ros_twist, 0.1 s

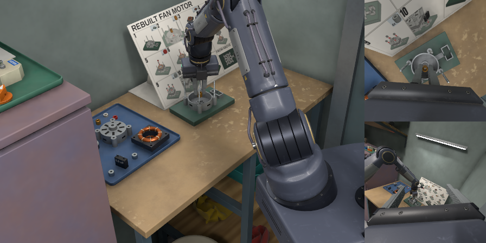R 349 -121 489, 55 83 -7, 78 -48 39, 110. L 568 249 74, 16 -2 -99, -13 -99 -1, 15. Base. Camera -668 588 857, 80 -18 -58, -25 -97 -5

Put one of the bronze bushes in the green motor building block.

right_twist: {linear: {x: 0.000, y: 0.000, z: 0.000}, angular: {x: 0.00, y: 0.00, z: 0.00}}
right_gripper: {position: 0.110}
left_twist: {linear: {x: 0.000, y: 0.000, z: 0.000}, angular: {x: 0.00, y: 0.00, z: 0.00}}
left_gripper: {position: 0.009}
cmd_vel: {linear: {x: 0.000, y: 0.000}, angular: {z: 0.00}}
